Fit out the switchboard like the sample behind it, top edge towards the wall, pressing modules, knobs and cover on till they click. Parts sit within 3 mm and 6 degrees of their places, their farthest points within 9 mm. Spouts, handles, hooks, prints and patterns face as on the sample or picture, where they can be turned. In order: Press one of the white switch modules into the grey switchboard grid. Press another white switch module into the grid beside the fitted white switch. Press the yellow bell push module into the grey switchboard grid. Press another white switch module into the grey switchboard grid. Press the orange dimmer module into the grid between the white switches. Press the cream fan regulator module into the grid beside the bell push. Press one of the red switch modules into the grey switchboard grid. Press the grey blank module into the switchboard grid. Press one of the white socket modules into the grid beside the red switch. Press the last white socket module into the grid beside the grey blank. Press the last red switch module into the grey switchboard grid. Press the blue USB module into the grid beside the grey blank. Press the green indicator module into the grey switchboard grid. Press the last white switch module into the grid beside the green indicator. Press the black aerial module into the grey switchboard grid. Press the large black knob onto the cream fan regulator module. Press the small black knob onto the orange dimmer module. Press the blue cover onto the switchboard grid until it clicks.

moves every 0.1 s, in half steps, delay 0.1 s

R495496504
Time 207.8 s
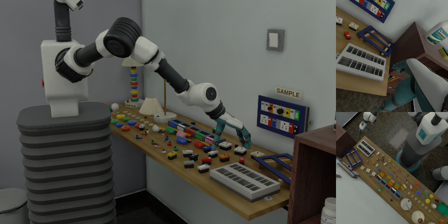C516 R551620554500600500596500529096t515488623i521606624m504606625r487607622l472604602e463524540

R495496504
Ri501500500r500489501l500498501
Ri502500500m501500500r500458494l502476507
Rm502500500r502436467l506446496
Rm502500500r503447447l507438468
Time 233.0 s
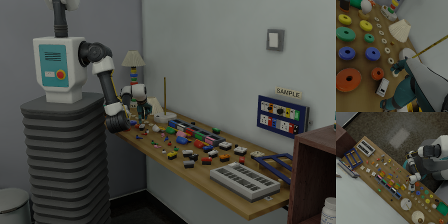C516 R459659765500600500518500598079t515499624i524594625m506594626r490540566l479539560e437632667

R494532508
R497528503
R498520501
R498514501
hold
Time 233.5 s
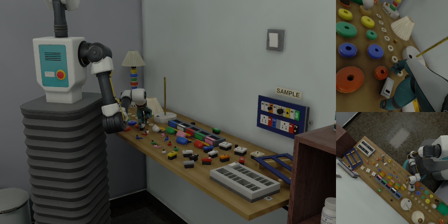C516 R458666767500600500518500598079t515499624i524594625m506594626r490540566l479539560e433633668

hold
R499498502
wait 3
Rt500505500i500495500m500495500
hold
Rt500505500i500495500
Rt500505500i500495500m500495500
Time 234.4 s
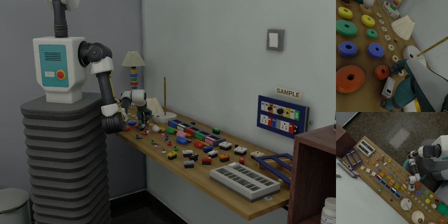C516 R458667767500600501518499598073t515503624i524590625m506591626r490540566l479539560e432633668

Rt500505500i500495500m500495500
Rt500505500i500495500m500495500
Rt500505500i500495500m500495500
Rt500505500i500495500m500495500
Rt500505500i500495500m500495500
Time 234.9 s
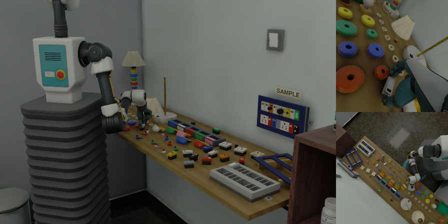C516 R458667767500600501518499598057t515510624i524582625m506583626r490540566l479539560e432633668

Rt500504500i500495500m500495500
Rt500504500i500495500m500494500
Rt500504500i500495500m500494500
Rt500504500i500495500m500494500
R498498501t500499500i500495500m500500499
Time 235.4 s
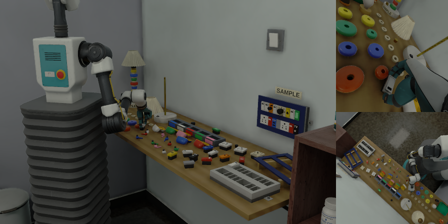C516 R458667767500600501518499598046t515515624i524577626m506576626r490540566l479539560e432633668

Ri500494500
Ri500497500
Rt500509499i500497499m500495499l500500499
Rt501516498i500493499m500491499r500500497l500500498
R498496501t501521497i499490498m500489498l501500497
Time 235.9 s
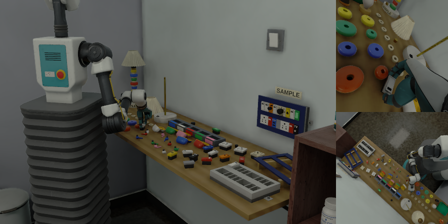C516 R458667767500600501518499598045t515515624i523576626m506575625r490540566l479539559e432633668

R498480501t501519497r500500497
R496460501t501519497i499489498m500488497r500500497l501501497
R499438502
R497426497498500501500m500489497r500500497l500500498
R489436464t501520496r500501497l500500498
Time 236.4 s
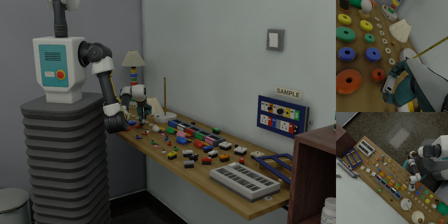C516 R458658767500600501518499598043t515516624i523574625m506574625r490540561l479540555e435633668

R482454441
R492474481r500501497l500501498
R507486544
R509494558
R503498532r500501499l500501499
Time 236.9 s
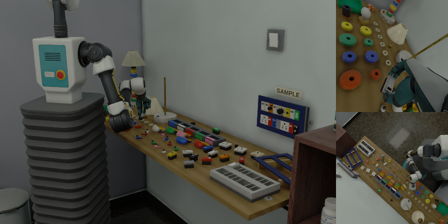C516 R458650765500600500518500598043t515516624i523574625m507574625r490541557l478540552e442630666

hold
hold
R498496499r500501499l500501499
hold
hold
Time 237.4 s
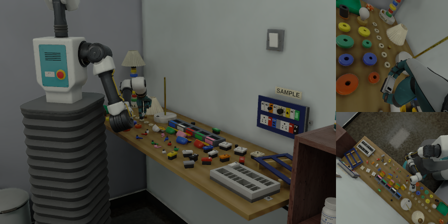C516 R458650766500600500518500598043t515516624i523574625m507574625r490542556l478542551e441632671

hold
B498498500
B495496500
B493493500
B490490500
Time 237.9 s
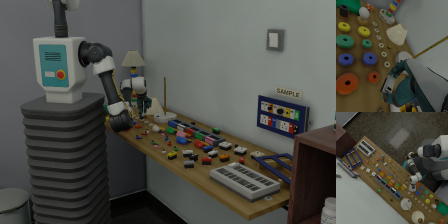C516 R459650766500600500518500598043t515516624i523574625m507574625r490542556l478542551e441632670

R499498498 B488488500
B486486500
B484484500
B481482500
B479480500
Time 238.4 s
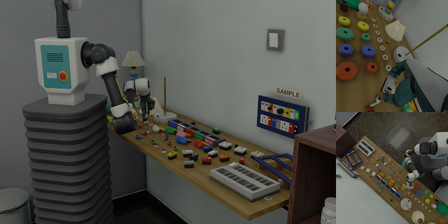C516 R464650756500600500518500598043t515516624i523574625m507574625r490542556l478542551e446632661

B477478500
B475475500
B474474500
B473473501
B471472501
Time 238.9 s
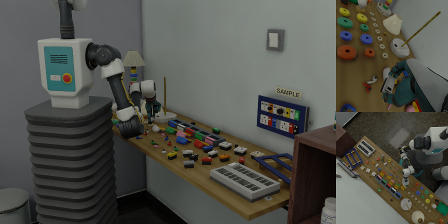C516 R473650741500600500518500598043t515516624i523574625m507574625r490542556l478542551e455632646

B469470500
B468469500
B467467500
B466467501
B466466501
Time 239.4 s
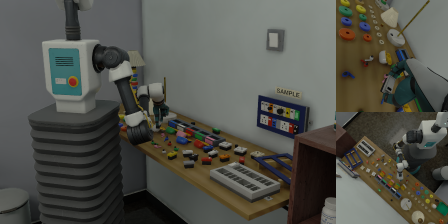C516 R485650720500600500518500598043t515516624i523574625m507574625r490542556l478542551e467632627

B466466500
B465465500
B465466500
B465466501
B465466500
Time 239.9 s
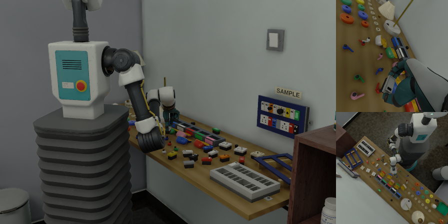C516 R498650698500600500518500598043t515516624i523574625m507574625r490542556l478542551e480632604

B465466500
B466467500
B467467501
B468468501
B468469500
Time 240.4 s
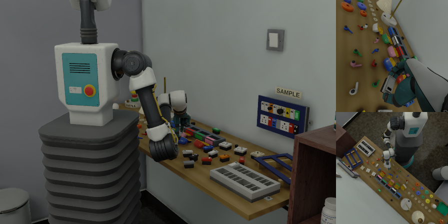C516 R511650676500600500518500598043t515516624i523574625m507574625r490542556l478542551e493632582

B470471500
Ri500491498m499489496r499501500 B472472500
B473473501
B474475501
B476477500
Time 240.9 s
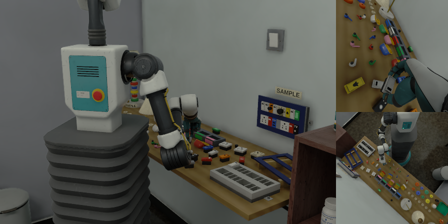C516 R522650657500600500517500598043t515516624i524574625m506573625r490543556l478542551e504632563

B478478500
B480480500
B482483500
B485485500
B487487500
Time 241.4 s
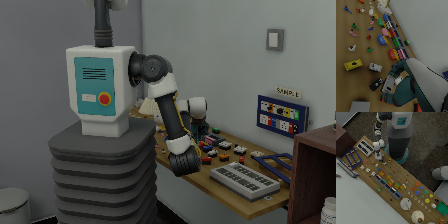C516 R530650644500600500517500598043t515516624i524574625m506573625r489543556l478542551e512632550

B489489500
B491491500
B494494500
B496497500
hold
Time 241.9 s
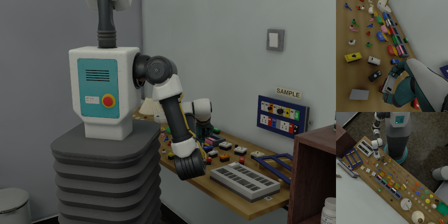C516 R533650638500600500517500598043t515516624i524574625m506573625r489543556l478542551e516632543

hold
hold
hold
hold
hold
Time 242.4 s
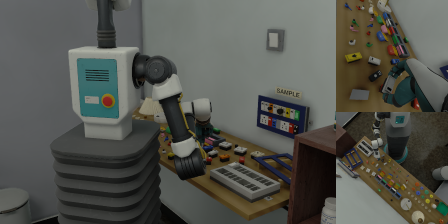C516 R533650639500600500517500598043t515516624i524574625m506573625r489543556l478542551e516632542

hold
hold
R498498501500496500500
R502498499500476500500
R505498496500456500500
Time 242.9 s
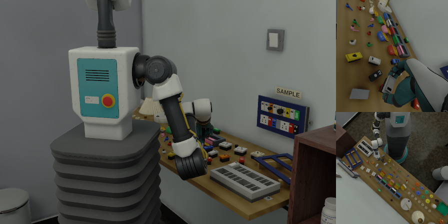C516 R533650638500600500515500599043t515516624i524574625m506573625r489543556l478542551e517631542

R510498491500444500500
R511498488500440500500
R511498488501438502500
R511498488501440502500
R514498485501440502500
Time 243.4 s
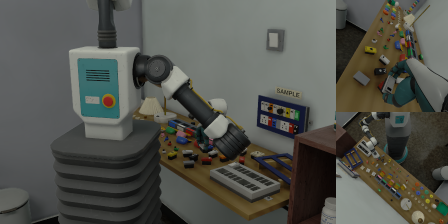C516 R536650635500600500466500594043t515516624i524574625m506573625r489543556l478542551e549608534

R518496484500440500500
R522496481500440500500
R523498481501440502500
R526498476501440502500
R527498473500440500500
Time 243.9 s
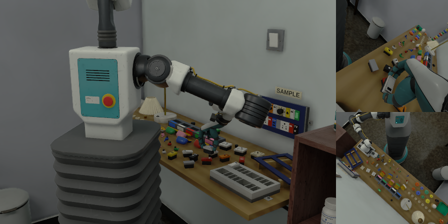C516 R542650630500600500423500564043t515516624i524574625m506573625r489543556l478542551e566584539

R529496471500440500500
R530498468498440501500
R534498467498438501500
R537498464500438500500
R539498461500440500500
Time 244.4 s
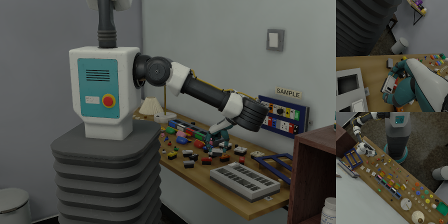C516 R551650622500600500401500517043t515516624i524574625m506573625r489543556l478542551e565588544

R542498458498440499500
R544500458498440499500
R545504455499440498500
R548512452499440498500
R547518453499444498500
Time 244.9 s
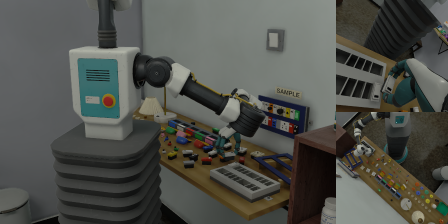C516 R562651612500600501406500465043t515516624i524574625m506573625r489543556l478542551e563594548

R531512470498464499500
R511504488498484499500
hold
hold
hold
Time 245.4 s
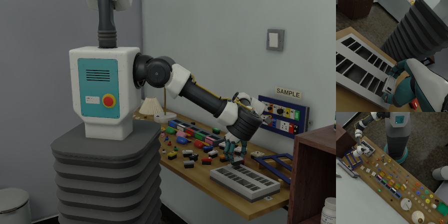C516 R568654606499600500416500445043t515516624i524574625m506573625r489543556l478542551e561597549

R500498500
R504502499
R506504500
R506506500502498499500
R502506499
R499508498
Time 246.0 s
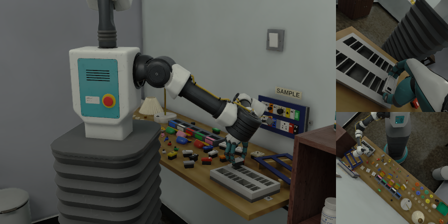C516 R569655606500600500416500445043t515516624i524574625m506573625r489543556l478542551e561599550

R498508499
R498508499
R498508501
R498504501
hold
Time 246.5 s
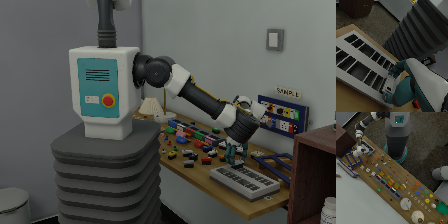C516 R569658606500600501417500445043t515516624i524574625m506573625r489543556l478542551e560600550

hold
Rt501513498i499495499m500493498
Rt500503500i500499500m500498500
Rt500498500i500502500m500501500
Rt500497500i500504500m500504500
Rt500495500i500507500m500507500r500500501l500500501
Ri500506500m500508500r500498503l501498504
